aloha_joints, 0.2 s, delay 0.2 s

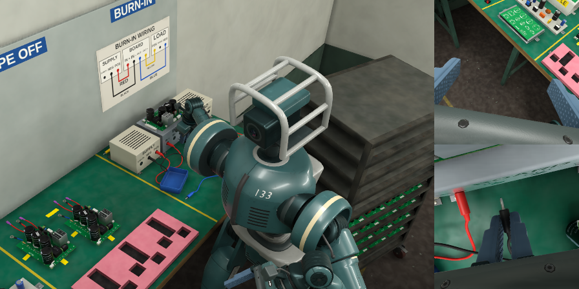R joints -39 9 111 90 40 -96 -22, -206 -627 855, 4 -24 -97, -98 -20 1, 11. L joints 35 57 6 140 -95 89 18, 385 215 1185, 63 -50 -59, -62 -78 -1, 110. Torso joints 428. Base. Camera 866 571 2116, -57 -53 -62, -72 70 6
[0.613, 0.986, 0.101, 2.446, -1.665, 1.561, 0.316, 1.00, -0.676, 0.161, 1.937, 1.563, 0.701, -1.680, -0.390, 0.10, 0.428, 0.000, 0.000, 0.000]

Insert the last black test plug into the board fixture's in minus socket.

[0.614, 0.987, 0.101, 2.446, -1.665, 1.561, 0.316, 1.00, -0.667, 0.156, 1.939, 1.563, 0.704, -1.655, -0.399, 0.00, 0.428, 0.000, 0.000, 0.000]
